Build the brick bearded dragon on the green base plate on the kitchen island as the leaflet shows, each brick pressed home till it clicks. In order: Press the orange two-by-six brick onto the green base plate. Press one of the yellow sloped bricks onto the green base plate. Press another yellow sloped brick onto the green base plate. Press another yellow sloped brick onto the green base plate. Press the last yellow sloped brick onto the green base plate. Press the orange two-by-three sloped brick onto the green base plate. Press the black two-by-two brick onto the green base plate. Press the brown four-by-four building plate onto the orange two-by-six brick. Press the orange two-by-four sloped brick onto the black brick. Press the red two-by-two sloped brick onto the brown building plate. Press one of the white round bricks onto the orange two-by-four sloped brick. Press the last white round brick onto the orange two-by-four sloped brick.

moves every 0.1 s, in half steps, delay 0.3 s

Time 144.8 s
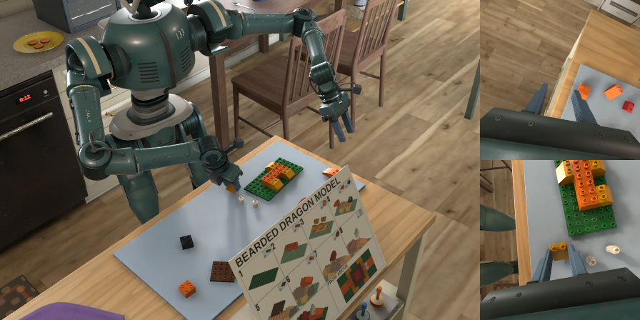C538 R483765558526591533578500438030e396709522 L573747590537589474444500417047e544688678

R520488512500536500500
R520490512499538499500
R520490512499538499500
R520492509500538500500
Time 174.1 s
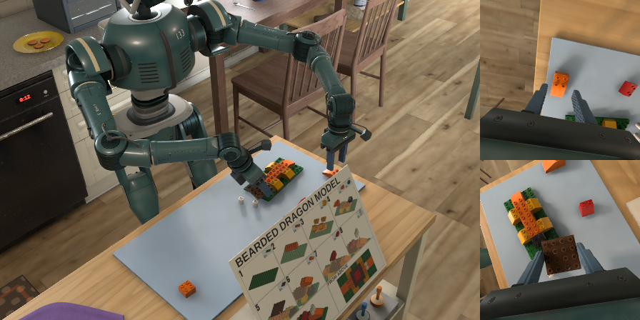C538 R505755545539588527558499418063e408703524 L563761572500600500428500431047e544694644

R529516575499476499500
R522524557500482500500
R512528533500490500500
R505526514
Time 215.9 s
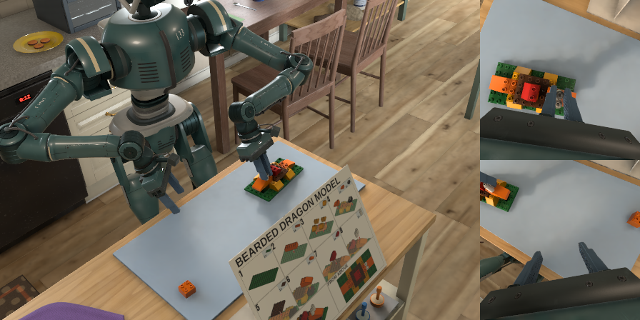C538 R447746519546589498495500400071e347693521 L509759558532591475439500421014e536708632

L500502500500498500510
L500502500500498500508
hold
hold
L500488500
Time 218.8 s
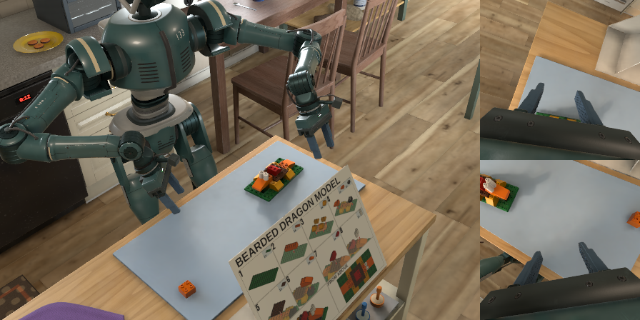C538 R447746519546589498495500400071e347693521 L551737558532591476439500421060e544693645

done
